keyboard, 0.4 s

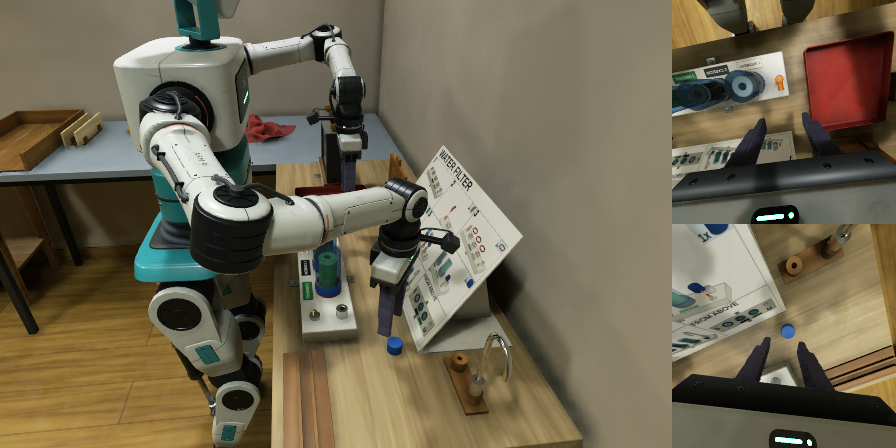R 106 578 598, -1 100 0, -45 0 -89, 50. L 33 500 973, 1 100 0, -8 0 100, 66. Base. Camera 648, 0 52 85, 100 0 0

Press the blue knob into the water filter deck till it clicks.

R> d10 f15 s11 q3
